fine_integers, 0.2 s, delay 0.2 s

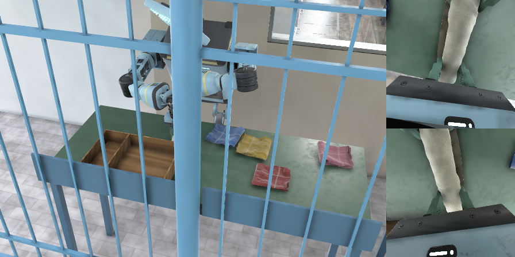R 524 24 25, -4 -1 -100, -12 99 -1, 37. L 408 11 26, 11 0 -99, 11 -99 2, 37. Base. Camera 2002 534 1170, -78 -23 -58, -28 96 0
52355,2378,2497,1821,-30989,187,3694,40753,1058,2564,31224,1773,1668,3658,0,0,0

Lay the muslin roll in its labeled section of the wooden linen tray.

52302,2564,2010,1858,-30936,125,2717,40859,1263,2010,31276,1771,1611,2696,0,0,0
